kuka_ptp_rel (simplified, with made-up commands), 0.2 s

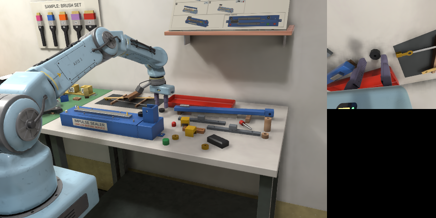R joints -10 73 -26 46 5 78 -20, 764 11 37, 0 0 -100, 21 98 0, 36. Torso joints 527. Base. Camera -286 -529 454, 84 41 -35, 42 -90 -5

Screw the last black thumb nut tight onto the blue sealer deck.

PTP_REL {A1 0.15, A2 1.22, A3 0.38, A4 -0.08, A5 0.61, A6 -1.52, A7 0.50}
